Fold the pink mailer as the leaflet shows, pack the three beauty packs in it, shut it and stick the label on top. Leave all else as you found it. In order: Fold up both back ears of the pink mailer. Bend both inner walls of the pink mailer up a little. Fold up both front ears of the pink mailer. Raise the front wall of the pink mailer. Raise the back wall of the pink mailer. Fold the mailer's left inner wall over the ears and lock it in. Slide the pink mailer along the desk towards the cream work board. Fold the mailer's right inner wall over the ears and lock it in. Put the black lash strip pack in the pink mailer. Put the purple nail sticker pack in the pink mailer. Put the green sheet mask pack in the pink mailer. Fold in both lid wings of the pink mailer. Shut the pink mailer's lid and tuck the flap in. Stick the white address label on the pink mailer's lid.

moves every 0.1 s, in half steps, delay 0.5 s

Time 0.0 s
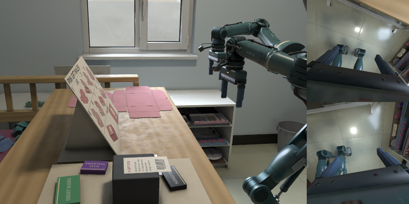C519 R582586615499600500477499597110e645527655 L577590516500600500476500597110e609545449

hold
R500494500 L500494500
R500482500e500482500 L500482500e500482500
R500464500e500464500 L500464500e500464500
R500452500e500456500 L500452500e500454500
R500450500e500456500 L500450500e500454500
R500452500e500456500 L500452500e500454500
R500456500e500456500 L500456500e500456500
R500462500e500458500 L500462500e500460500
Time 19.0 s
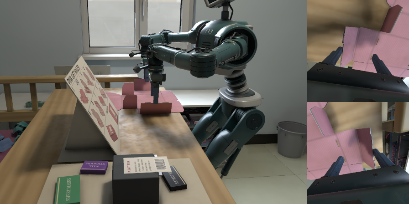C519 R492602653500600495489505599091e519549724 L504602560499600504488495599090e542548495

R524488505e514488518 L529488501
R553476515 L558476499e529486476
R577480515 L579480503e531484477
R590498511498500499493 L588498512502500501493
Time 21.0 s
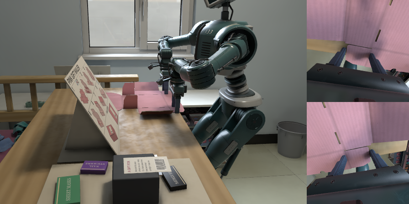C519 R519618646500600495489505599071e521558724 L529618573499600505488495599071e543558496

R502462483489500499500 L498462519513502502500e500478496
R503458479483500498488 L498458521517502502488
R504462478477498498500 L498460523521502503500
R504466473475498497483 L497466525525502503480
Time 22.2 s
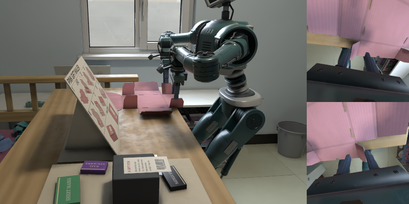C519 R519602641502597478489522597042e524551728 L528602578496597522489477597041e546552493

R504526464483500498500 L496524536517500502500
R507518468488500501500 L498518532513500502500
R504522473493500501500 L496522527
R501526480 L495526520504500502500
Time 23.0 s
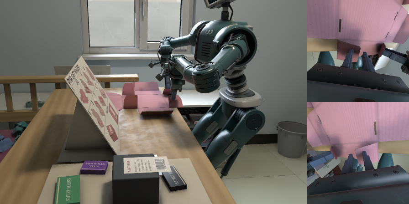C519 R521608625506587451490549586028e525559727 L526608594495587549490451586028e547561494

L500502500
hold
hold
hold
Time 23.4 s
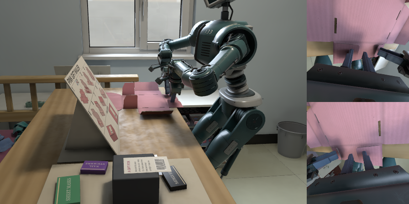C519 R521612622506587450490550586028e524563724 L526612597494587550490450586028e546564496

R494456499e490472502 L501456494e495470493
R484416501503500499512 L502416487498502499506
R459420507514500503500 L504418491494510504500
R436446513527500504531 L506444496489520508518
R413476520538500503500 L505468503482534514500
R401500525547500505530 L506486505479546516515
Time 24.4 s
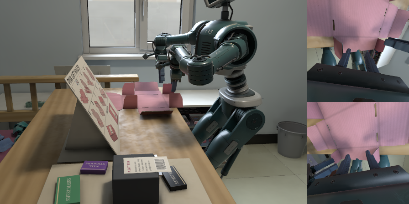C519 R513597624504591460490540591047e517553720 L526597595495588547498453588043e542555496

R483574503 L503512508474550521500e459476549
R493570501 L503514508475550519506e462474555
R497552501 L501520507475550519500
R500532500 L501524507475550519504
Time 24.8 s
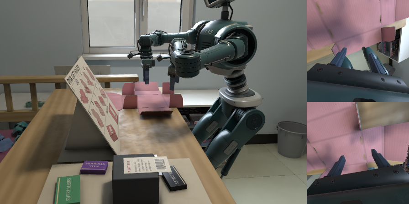C519 R492600630501600493489508599080e507549707 L528595597497595532536472589067e531551505

R501516498 L499528506474552521500
L497532507474550521504
L495536506475548519500
L496542505476546517500
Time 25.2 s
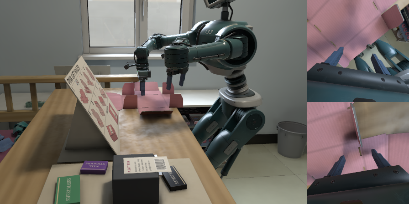C519 R487614631500600500489500599080e506553703 L529598599491598515571496570084e522546516

L498546504485532513500
L498550504493514505500
L499552502
L500548500
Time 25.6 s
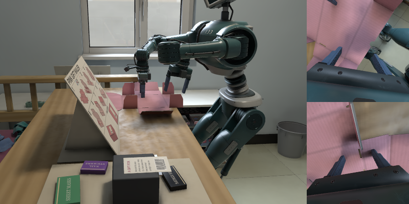C519 R487618631500600500490500599080e506555703 L528605600477597501592522532092e516544528

L500530500
hold
hold
L500500500
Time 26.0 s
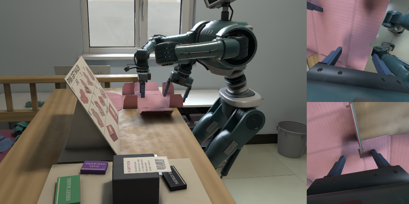C519 R487618631500600500490500599080e506555703 L528614601469595496594531510092e513547537

L498500499
L487500498
L477500498500500500496
L479496497
L486490497500500500484
L496484500
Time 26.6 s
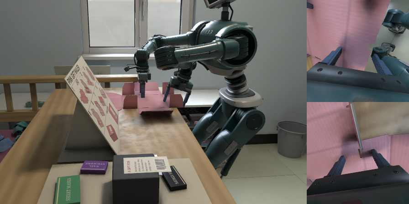C519 R487618631500600500490500599080e506555703 L528620601469595496594531511092e514551537

L499476502502500501482e499480502
L499470502
R504510500501498498500 L495468502500500500482
L493470501
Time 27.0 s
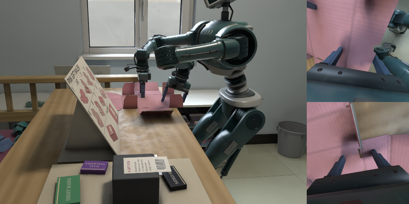C519 R487618631500600500490500599080e506555703 L525620601469595496594531511088e514550536

L488470501501498503482
R506512501 L486474502
L481478502501498503482
L482482500501498498500
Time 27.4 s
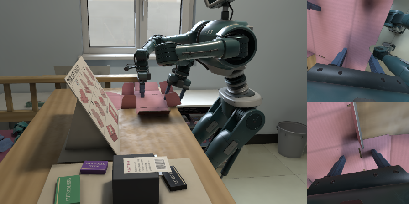C519 R486617631499600500490500600080e506554703 L525616600470595497595531510063e514546535

L482486500502500496482
L487490500501500494500
L489494499501498489485
L491498500502498483500
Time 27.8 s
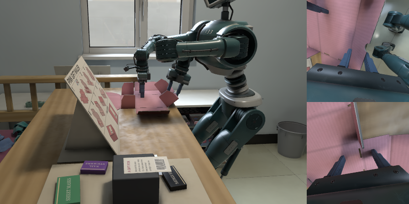C519 R486618631499600500490500600080e506555703 L525610600470595497595530510037e514542534

L493500501502500477500
L496502498503500470500
R504508502 L495504497504500469500
R502490501 L496506498503500470500
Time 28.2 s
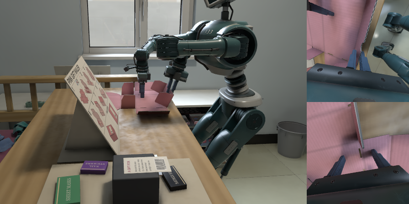C519 R486618631499600500490500600080e506555703 L522607600473596497596528510011e515540532

R495472502500500496486 L501506498503500475500
R477466502500500487500
R460474505501500474473
R446484505503498466500
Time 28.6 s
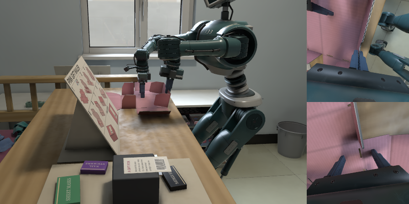C519 R486618631500600500489500599079e506555703 L520606600487599498599513511003e516541528

R442490505502498463476
R447492503502500463500
R453494501503500466481
R456496499502500468500
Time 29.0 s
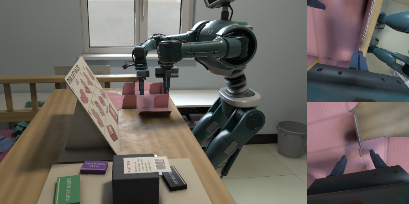C519 R484613631504600500489501599065e505553702 L518605600501600500599499510003e517542526

R462498497502500472476
R477498498502500483500
hold
hold
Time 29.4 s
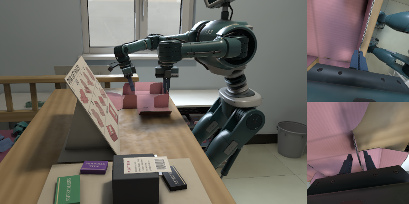C519 R473610632531595501489502599033e501553691 L519605600501600500599499511002e517542526

hold
hold
hold
R497500501
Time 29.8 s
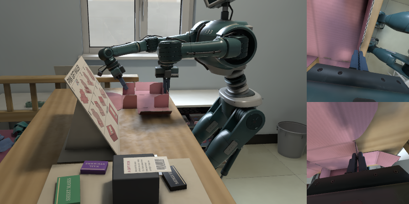C519 R466610632550587502489504599006e498553674 L519605600502600500599499511002e517542526

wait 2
R501498503498498517500
R507496503496498531500
R511496505492500539500e511486588 L504508500500500496500
R513496506492498539500e514484580
R513496504493498541500 L503508499
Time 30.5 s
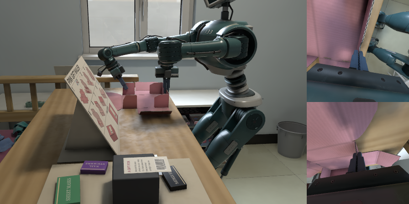C519 R466610632550586502490504599002e498553674 L519605600501600500599499511002e517542526

R511498505494498539500 L498508499
R505500504494498539500 L492508498
R498502504493498541500 L484506497
R495502502492498543500 L478506496
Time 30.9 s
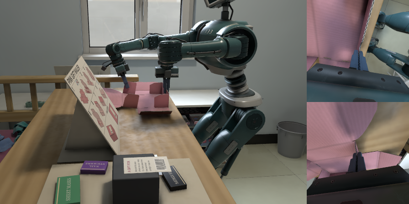C519 R467607632531595498489506599002e500551687 L518605600502600500599498511002e517542526

R493504501492498543500 L473506496
R491506500493496541500 L471506495
R493510501495496542500 L470506497
R495512502496498540500e516506526 L475506497
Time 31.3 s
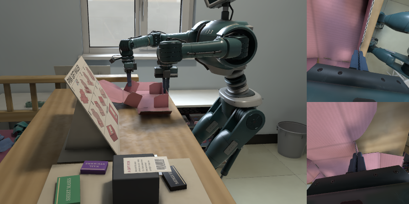C519 R469605633503600493486507599002e504549700 L518605600503600500599497511002e517543526

R501516503496498540500 L479506497
R505520503496498540500 L486506497
R513522504497500538500
R513526504498500537500
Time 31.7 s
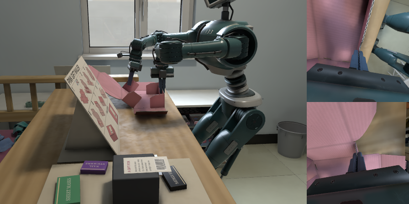C519 R468604633473596488483508598002e508549709 L513606599504600500599496510002e517543525

R513528504498500537500
R513530504499500535500
R512532503498500532500e511538501
R508532502499500524500 Le499496502
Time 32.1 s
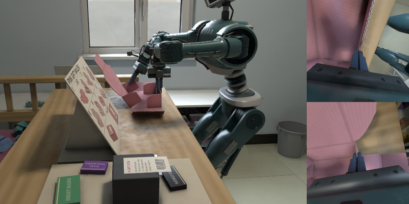C519 R469603633446582484480506598002e512551714 L510606599504600500599496510002e517543525

R504532502499500515500
R501532503500500509500
R499532502503500504500
R496532503504500497500
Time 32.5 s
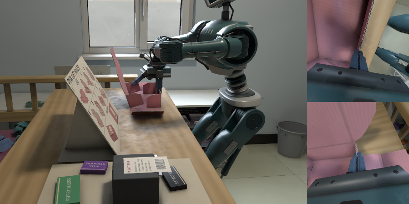C519 R473604633423561482479502598002e515558717 L509606599503600501599497511002e517543525

R495530502
hold
hold
L498506499499500497520
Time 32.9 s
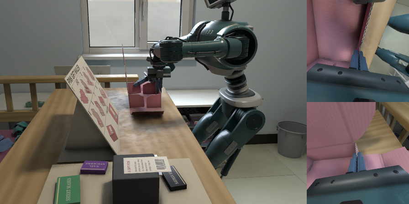C519 R475605633415548481479501598002e517563717 L509606599502600501599498511002e517542525

L498504499
L498500499
L500492500
L498468499
L497446496500498500497
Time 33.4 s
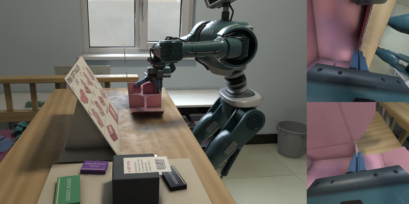C519 R475605633413546481478500598002e517564717 L509606599502600501599498511002e517542525

L495442482502486501500
L492452463505470504495
L489474441506454505500
L487492427507444508495
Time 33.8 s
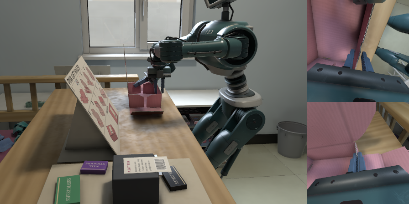C519 R475605633414546481478500598002e517564717 L510605599503600500599497511022e517542525

L486498420507440508500e559494424
L486498420507438508500
L486498420507438508500
L485500417506440510490
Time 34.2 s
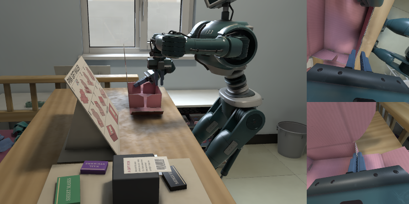C519 R475605633414546481478500598002e517564717 L509593595501600502598499522015e520536520

L483506416507440508500
L479510414509438509500
L473520409506438510500
L470528406506440510500e568512464
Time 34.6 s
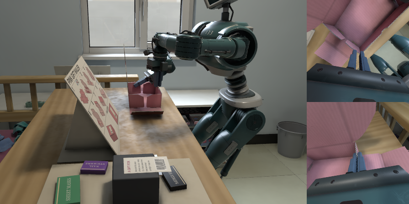C519 R475605633414547481478500598002e517565717 L507592580494600506582502557010e532535503

L467538404507444508500e562510472
L466546410505448507500
L473556436505462504500
L482558469503480504500
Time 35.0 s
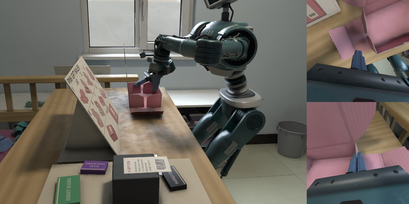C519 R475605633414547481478500598002e517564717 L503592560482598507541501591000e548538490

L490558493501490503500
L496552505
L497532505
hold
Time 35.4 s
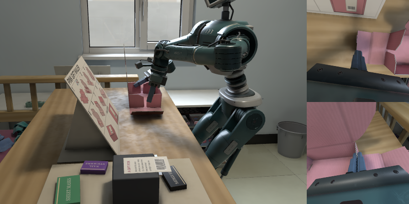C519 R475605633414547481478500598002e517564717 L497600539474596502499498600000e562541484

hold
hold
hold
L496502500
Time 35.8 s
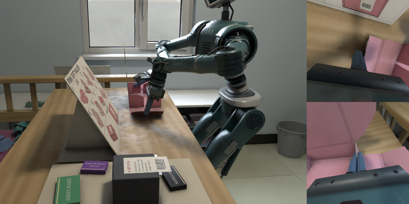C519 R475605633414547481478500598002e517564717 L495612535472596500489496599000e562545484

L493502501
hold
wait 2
L495496524506500505500
L493486546515500514500
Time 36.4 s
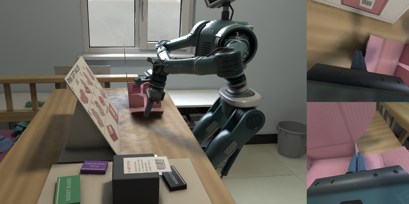C519 R475605633414547481478500598002e517564717 L495613536472596500489497599000e562546484

L492472545523498518500
L492466543530498517500
L493464541524498514500
L493458537519498511500
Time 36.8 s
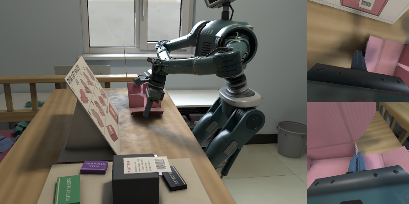C519 R475605633414547481478500598002e517564717 L494613536471596501489496599000e561546484

L494458539513500506500e493484501
L492460540505500504510e473486509
L488466543496500505500
R497528501503500495500 L485474544487498505517
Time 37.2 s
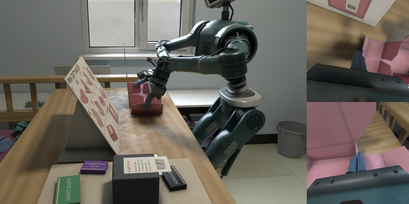C519 R475605634414547481479500598002e517564717 L493607544461591514489480597000e565546483

L484478548481498506500
L484482550479498506513
L486488551479498506500
L486494551479498506516
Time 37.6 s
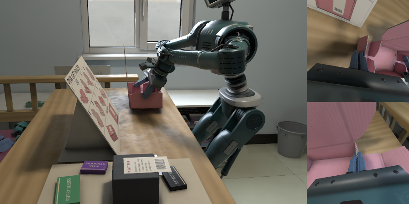C519 R475605634414547481479500598002e517564717 L492598553455586522490470595004e564543483

L486502551482498505500e424490556
L483508549485498504517e431492560
L483520543486500502500e444502555
L489534537489500499500e458510546
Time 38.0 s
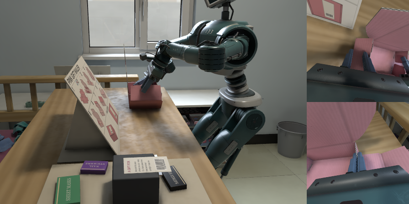C519 R475605633414547481479500598002e517564717 L490592565451586509490484598031e549542490

L490538526
L490538515498500499492
L491538509
L493540505500500500482
